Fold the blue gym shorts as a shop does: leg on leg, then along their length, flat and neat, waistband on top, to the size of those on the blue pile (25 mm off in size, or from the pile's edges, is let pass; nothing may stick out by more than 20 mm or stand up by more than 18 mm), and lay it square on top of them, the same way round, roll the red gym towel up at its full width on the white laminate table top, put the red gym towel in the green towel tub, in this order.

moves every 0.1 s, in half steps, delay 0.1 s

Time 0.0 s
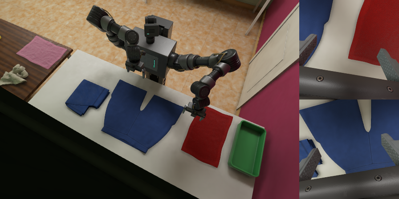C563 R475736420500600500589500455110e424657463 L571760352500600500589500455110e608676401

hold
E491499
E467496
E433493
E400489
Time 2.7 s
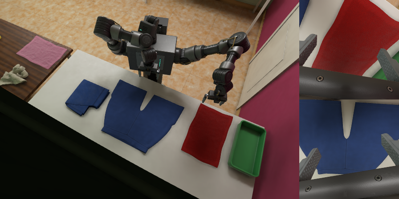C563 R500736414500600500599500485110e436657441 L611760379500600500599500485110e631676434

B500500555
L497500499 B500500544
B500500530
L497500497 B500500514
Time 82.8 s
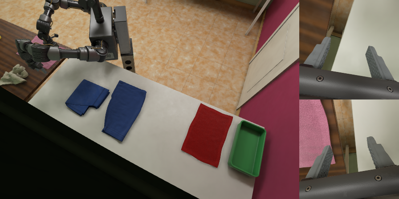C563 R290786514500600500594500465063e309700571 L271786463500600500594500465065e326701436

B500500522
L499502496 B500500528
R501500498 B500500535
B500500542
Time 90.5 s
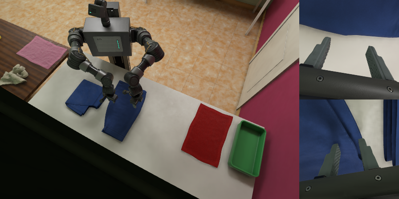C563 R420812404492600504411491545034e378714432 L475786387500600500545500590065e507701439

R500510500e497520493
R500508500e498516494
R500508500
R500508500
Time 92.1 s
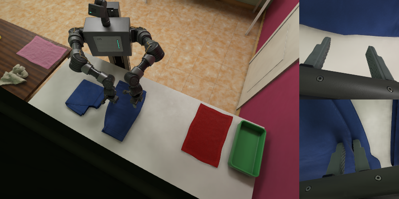C563 R421815404492600504411491545013e379719431 L475786387500600500545500590065e507701439

R506502498500500500497
hold
R504502499500500500496
R506502498
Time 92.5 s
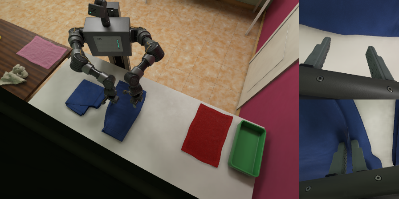C563 R422815403492600504411491545005e380719432 L475786387500600500545500590065e507701439

R507502495
R505502496
R506502498
R504502499
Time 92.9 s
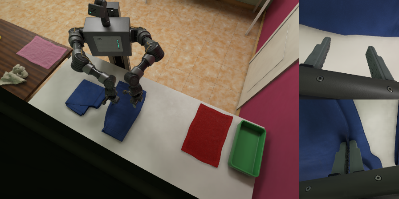C563 R423816403492600504411491544004e381720432 L475786387500600500545500590065e507701439

hold
hold
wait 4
R500496500
R500490500
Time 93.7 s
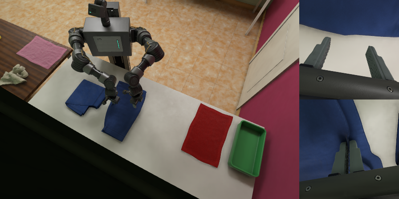C563 R424815403492600504411491544004e382720432 L475786387500600500545500590065e507701439

R499486498500500500495
R499484498
R500484500
R501486502
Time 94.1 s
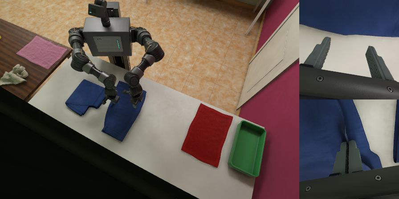C563 R424813402492600504411491544002e381718432 L475786387500600500545500590065e507701439

R500486500
R500486500
R500484500
R500486500
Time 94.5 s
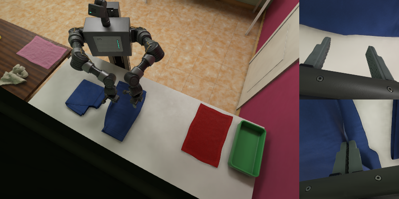C563 R424810403492600504411491544002e381716433 L475786387500600500545500590065e507701439

R500490500
hold
hold
hold
R496502501498500494500
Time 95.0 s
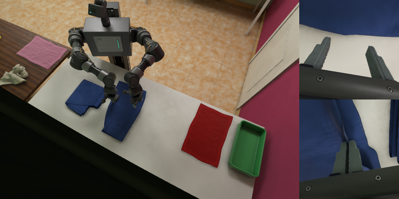C563 R424808403492600504411491544002e381715433 L475786387500600500545500590065e507701439

R493502505493502488500
R491502504491502482500
R491500505490500480500
R493502505491500482500
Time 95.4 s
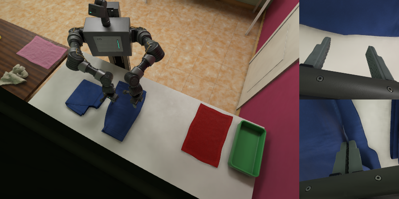C563 R423809403501600499411501545002e369714430 L475786387500600500545500590065e507701439

R495502504491500482500
R495502504493500481500
R493500505493500481500
R493500505491500482500
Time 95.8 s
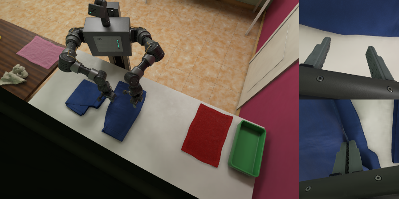C563 R422809404514599493412515545002e357715428 L475786387500600500545500590065e507701439

R493500505491500482500
R493502505491500482500
R493502505491500482500
R493502505491500482500
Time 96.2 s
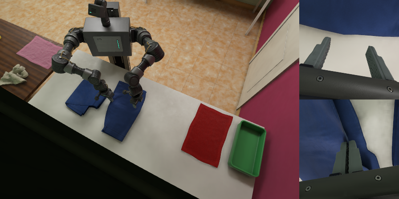C563 R420809405526596487415529543002e346718427 L475786387500600500545500590065e507701439

R493500505491500482500
R493500505491500482500
R493500505491500482500
R493502505491500482500
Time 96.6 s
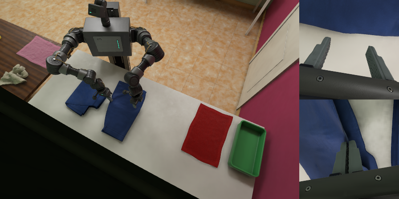C563 R419810406536591481419541541002e338720427 L475786387500600500545500590065e507701439

R493502505491500482500
R493502505491500482500
R493500505492500484500
R495500504496500489500
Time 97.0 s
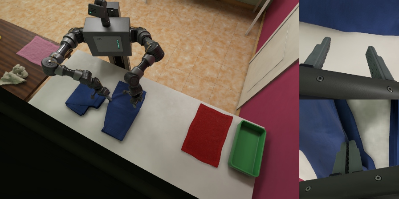C563 R418810406547585476424553538002e328726428 L475786387500600500545500590065e507701439

hold
hold
R500500500
hold
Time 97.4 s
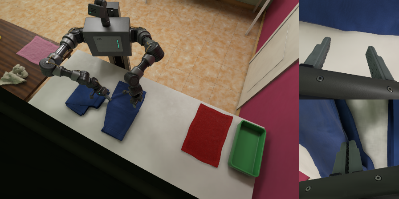C563 R417810407551582474427558537002e324728429 L475786387500600500545500590065e507701439

hold
R500504500497500499500
R501508502496500495500
R501510502498498494500
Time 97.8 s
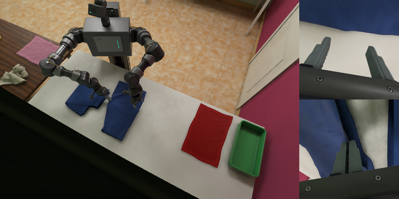C563 R417811407552581473428559536002e324730429 L475786387500600500545500590065e507701439

R498510501498498494510
R498504501
R497500503499500498514
R497494503
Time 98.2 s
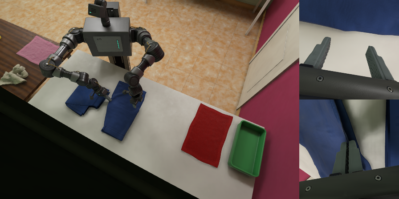C563 R417812407555579473429561535016e322732429 L475786387500600500545500590065e507701439

R497492503499500498504
R494490502
R493490503500500500503
R490484506
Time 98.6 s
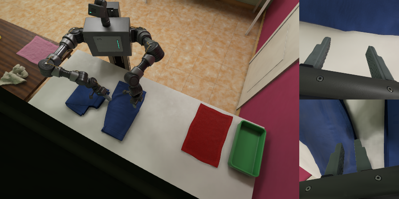C563 R416810408555579472429562535023e320731430 L475786387500600500545500590065e507701439

R484476508500500500503
R480472510
R482472509501502502503
R491480505505512502500
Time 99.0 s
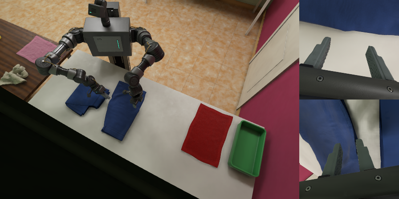C563 R412805409555579472429561536029e316727432 L475786387500600500545500590065e507701439

R503488501510524505503
R509494501512530504500
R510494498515530505500
R508494499515530505500
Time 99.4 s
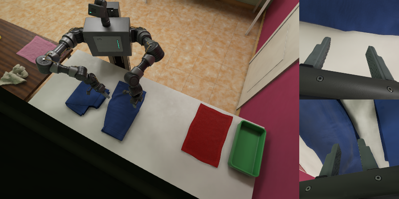C563 R413803410548582470435557550032e321723431 L475786387500600500545500590065e507701439

R508494499515530505505e551470493
R509496501513530506500e547470495
R510494498513530506503e550474496
R508496499513530506500e543480496
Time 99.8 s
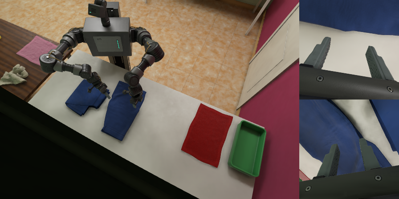C563 R415802409537587469448547571040e333717429 L475786387500600500545500590065e507701439

R508494499514530503500e542480499
R508494499514530503500
R508494499513530506505
R508494499513530506500
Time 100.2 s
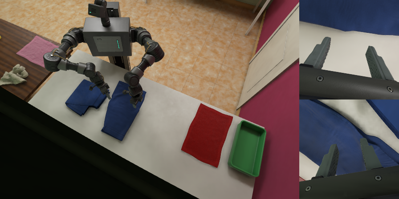C563 R417801409528591471463538585045e341713429 L475786387500600500545500590065e507701439

R508496499515530505503
R508496499515530505500
R508494499513530506503
R508494499512530504500
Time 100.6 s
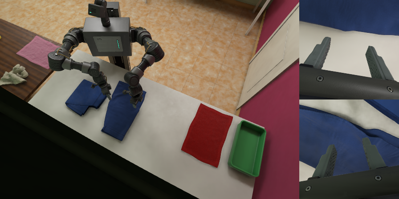C563 R418800409519595475481529594051e349712429 L475786387500600500545500590065e507701439

R510494498514530503500
R508494499515530505500
R508494499513530506505
R508494499513530506500
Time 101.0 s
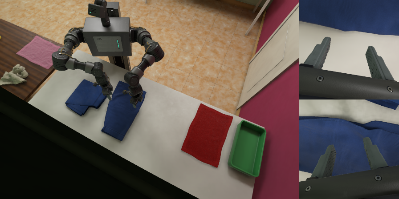C563 R420799408511598481501519598056e355711429 L475786387500600500545500590065e507701439

R508496499514530503503
R508496499514530503500
R508496499513530506500e534496506
R508494499513530506500e540488508
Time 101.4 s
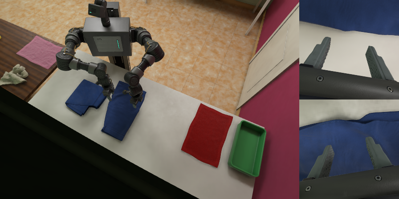C563 R421798408506599488519510598059e360712429 L475786387500600500545500590065e507701439

R510494498513530506505e537484512
R508494499514530503500e533490509
R508496499512528504500e531492509
R504496499508518503500
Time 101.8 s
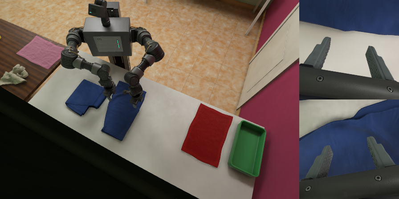C563 R424797408500600498542501591064e369709432 L475786387500600500545500590065e507701439

hold
hold
hold
R498508501 L496516500
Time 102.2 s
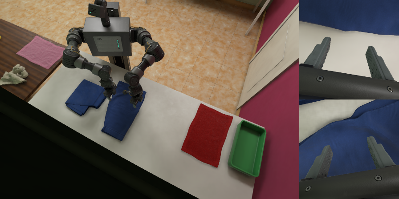C563 R424797408499600500545501590064e370709432 L475786387500600500545500590065e507701439

R498516501 L492532497500500500497
R498522501 L492542495
R496524501 L492540495
R497524503502502499500 L492540497
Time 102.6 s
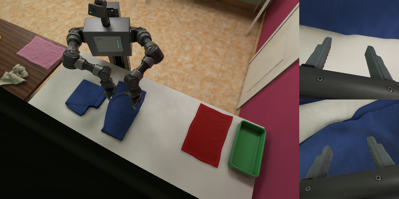C563 R423801408499600500544501590064e370712431 L474793387500600500545500590062e506706437

R497522503501502497497 L492538497
R496520501 L492540495
R496522501 L492540495
R498522501 L492540495
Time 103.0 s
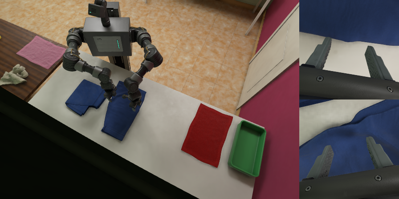C563 R423805408500600500545500589061e368715430 L472801386500600500545500590062e505711434

R499522503 L490540497
R497522503 L490540497
R496522501 L492538497
R498516501 L495528498
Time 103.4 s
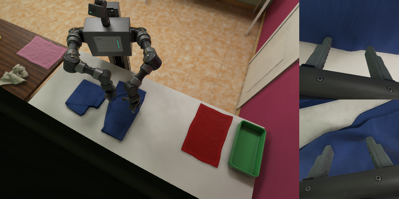C563 R422810409500600500545500589061e368718429 L470810385500600500545500590062e503716432

R500512500 L497516499
R501510502 L500510500
R501510502 L500510500
R500510500 L500510500
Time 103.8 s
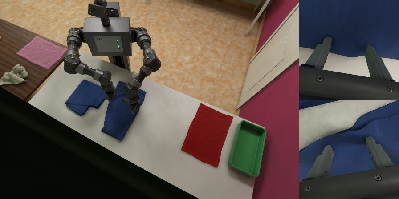C563 R422812409500600500545500589061e368720428 L470813385500600500545500590062e503718432

R499510498 L500510500
R500510500 L500510500
R500510500 L500510500
R500510500 L500510500500500500497
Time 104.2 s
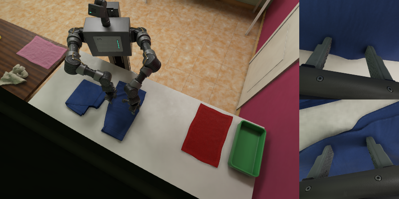C563 R422815409500600500545500589061e369721428 L470815384500600500545500590062e503720431

R500510500500500500497 L501510502
R500508500500500500509 L501508502
hold
L500504500
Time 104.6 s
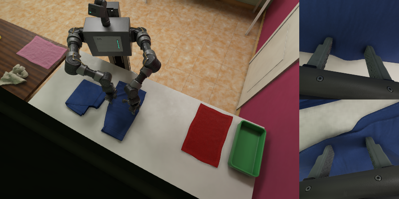C563 R422816409501600500545500589059e369722428 L470816385500600500545500590059e503720431

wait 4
R498502501500500500494 L500504500500500500494
hold
R500504500500500500493
hold
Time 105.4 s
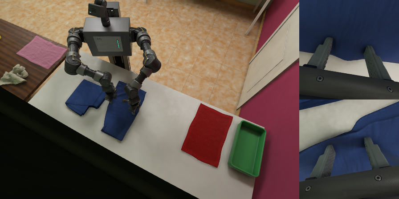C563 R422816409501600500545500589053e368722428 L470816385500600499545501590053e503720431

hold
R500502500
R500502500500500500496 L501504502502500499495
hold
hold
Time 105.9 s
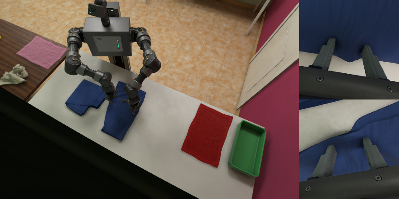C563 R422816409501600500545500589049e368722428 L470816385500600500545500590049e503720431

hold
R500504500501500502494 L500504500500500500495
hold
R500502500500500500500
hold
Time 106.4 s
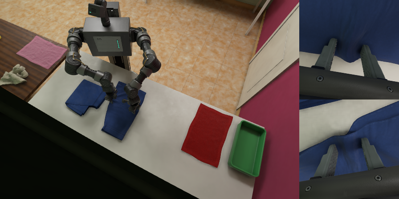C563 R422816409500600500545500589044e369722428 L470816385500600500545500589044e503720431

R499504498500500500495 L500504500500500500494
R500504500
hold
hold
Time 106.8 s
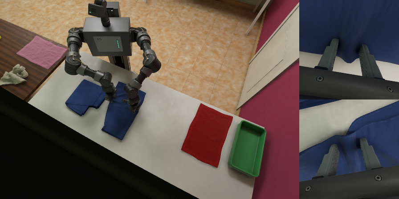C563 R422816409500600500545500589039e369722428 L470816385500600499545501589039e503720431

R498502501500500500495 L502504499502500499495
hold
R499504498
hold
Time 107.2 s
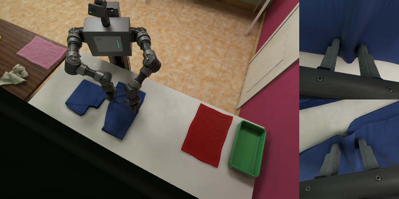C563 R422816409500600499545500589034e369722428 L470816385500600500545500589034e503720431

R500502500502500499494 L501504502500500500494
hold
L500504500
hold
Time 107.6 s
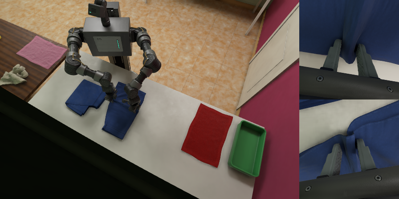C563 R422816409501600500545500589029e368722428 L470816385500600499545501589029e503720431

R500504500500500500495 L500504500500500500495
hold
hold
hold
R500502500500500500494 L502504499502500499494
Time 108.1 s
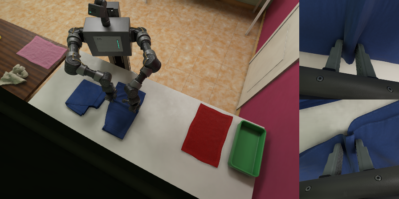C563 R422816409501600500545500589024e368722428 L470816385500600499545501589024e503720431

hold
hold
hold
R500504500501500502494 L503504501500500500494
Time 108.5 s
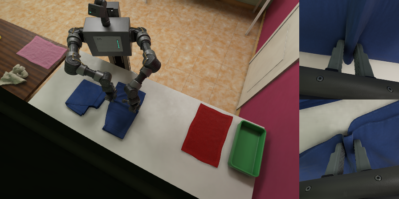C563 R422816409501600500545500589019e368722428 L470816385500600500545500589019e503720431

hold
hold
hold
R497502499500500500493 L500504500502500499492
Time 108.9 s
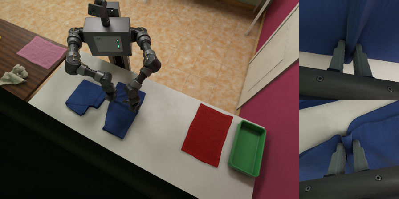C563 R422816409500600500545500589014e369722428 L470816385500600499545501589016e503720431

R499502498500500500493
hold
R500504500 L502506499500500500500
R500504500500500500494 L502506499500500500494
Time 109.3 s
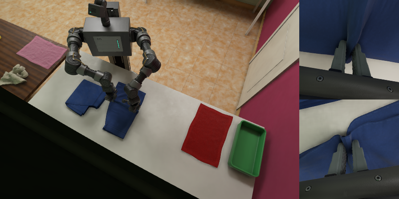C563 R422816409500600500545500589012e369722428 L470815385500600500545500589013e503720431

Re501492502
L500506500500500500494
L500506500500500500494
L502506499500500500495
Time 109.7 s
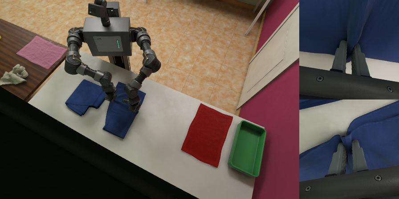C563 R422816409500600500545500589012e369721428 L470815385500600500545500589010e503720431

L501506497500500500495
L501506497500500500495
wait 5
R499498498 L500502500
R499492498 L500496500
R499486498 L502490499
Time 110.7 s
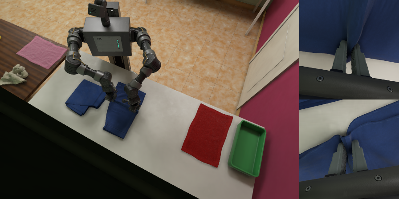C563 R422815409500600500545500589012e369721428 L470815385500600500545500589010e503720431

R500482500 L502486499
R498476501 L500478500
R499472503 L498472501
R498470501 L500468500
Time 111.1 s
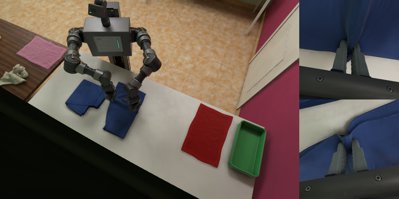C563 R422811409500600500545500589012e368718429 L470811385500600500545500589009e503717432

R498470501 L500468500
R500468500 L500466500
R499468503 L498466501
R498468501 L499468503
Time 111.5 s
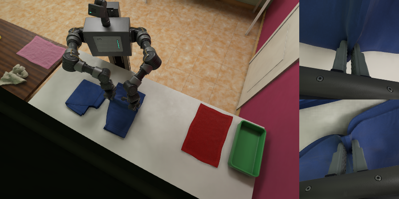C563 R422804409500600500545500589012e367714430 L470804385500600500545500589009e503713433

R498468501 L501468502
R500468500 L500468500
R500468500 L500468500
R498468501 L498468501
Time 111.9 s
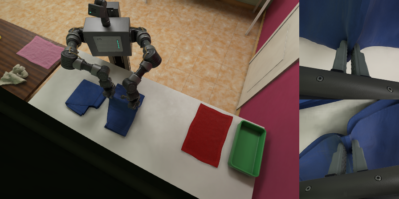C563 R422798409500600500545500589012e367710431 L470798385500600500545500589009e503709434

R498468501 L499468503
R499468503 L498468501
R499470503 L500470500
R498480501 L500482500
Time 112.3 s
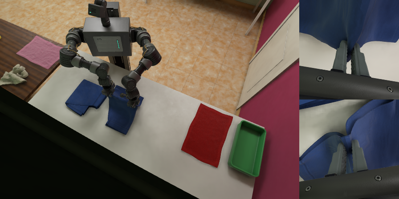C563 R422791409500600500545500589012e366706432 L470791385500600500545500589009e502705436

L500492500
R500500500
hold
hold
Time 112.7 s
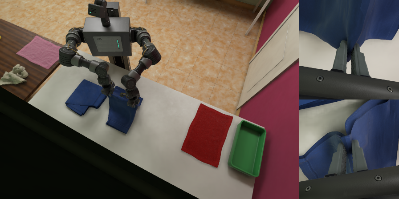C563 R422790409500600500545500589012e366705433 L470791385500600500545500589009e502705436

hold
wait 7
R498482501e502474512 L501482502
R498464501e504456520 L499464503
R499452503e502456521 L499452503
